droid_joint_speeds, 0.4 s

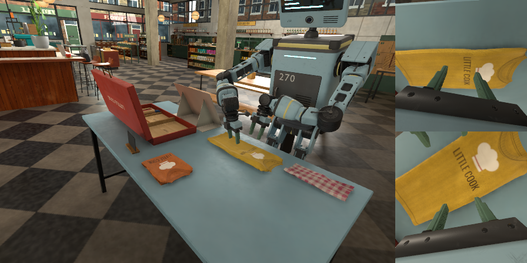R joints 73 21 -83 73 79 -85 -110, 464 -104 92, -20 7 -98, 32 95 0, 62. L joints 58 7 -85 102 -142 93 72, 328 -59 93, 21 -7 -97, 31 95 0, 62. Torso joints 511. Base. Camera 1312 498 588, -63 -66 -41, -74 67 4

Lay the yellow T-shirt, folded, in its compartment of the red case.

[-0.04, -0.24, -0.12, -0.33, -0.07, 0.04, -0.57, 0.43, -0.06, -0.21, -0.12, -0.36, -0.12, -0.06, 0.52, 0.41, 0.000, 0.000, 0.000, 0.000]
